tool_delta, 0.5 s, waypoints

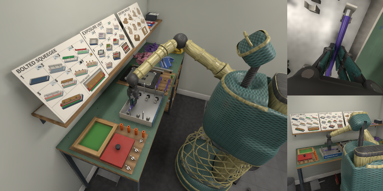R -66 892 887, 0 100 0, -94 0 34, 15. Camera 937, 1 68 74, 100 -2 0

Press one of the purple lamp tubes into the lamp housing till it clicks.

R500500499500500500515
